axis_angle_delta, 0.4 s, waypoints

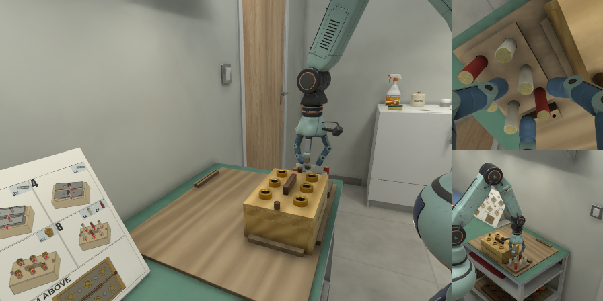R 388 -2 114, 0 1 -100, 68 73 0, 44, tips 0 -30 147, 26 15 147, -26 15 147. Base. Camera 42 701 399, 68 -66 -30, -71 -71 -5

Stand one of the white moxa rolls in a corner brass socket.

position: 0.0 -0.1 -1.2; rotation: -0.87 -0.20 -0.45 0.5; gripper: 4.4; thumb: 0.0 0.0 -0.1; index: 0.0 0.0 0.0; middle: 0.0 0.0 0.0
base: 0.0 0.0 0.0
